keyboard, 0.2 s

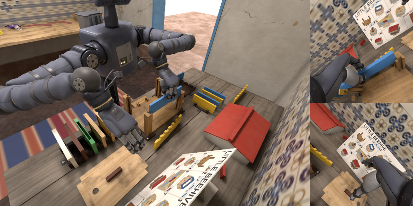R -77 412 278, 0 100 0, 86 0 -51, 96, tips 15 -12 123, 21 106 124, 4 106 125, -13 107 122, -28 104 102. L 78 443 540, 1 100 -1, -70 1 71, 6, tips 15 -36 124, 23 -57 125, 6 -57 125, -10 -43 56, -22 -42 51. Base. Camera 635, 3 67 74, 100 -4 0

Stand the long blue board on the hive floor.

L> a1 f16 x6
